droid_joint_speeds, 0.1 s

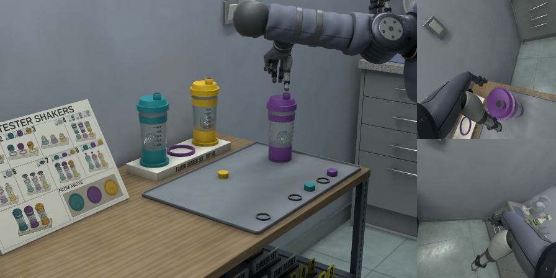R joints 100 19 -71 88 -116 98 -116, 589 -30 449, 0 0 -100, 100 0 0, 96, tips 15 -12 123, 21 106 124, 4 106 125, -13 107 122, -28 104 102. L joints -35 101 29 124 67 -51 47, 476 343 258, 0 0 -100, -100 8 0, 96, tips 15 12 123, 24 -101 126, 5 -101 125, -10 -40 66, -21 -39 60. Torso joints 780. Base. Camera -1439 1007 738, 93 -21 -31, -22 -98 0

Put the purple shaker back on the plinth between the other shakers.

[0.00, 0.00, 0.00, 0.00, 0.00, 0.00, 0.00, 0.00, 0.000, 0.000, 0.000, 0.000, 0.000, 0.000, 0.000, 0.000, 0.000, 0.000, 0.000, 0.000, 0.000, 0.000, 0.000, 0.00, 0.00, 0.00, 0.00, 0.00, 0.00, 0.00, 0.00, 0.000, 0.000, 0.000, 0.000, 0.000, 0.000, 0.000, 0.000, 0.000, 0.000, 0.000, 0.000, 0.000, 0.000, 0.000, 0.000, 0.000, 0.000, 0.00]
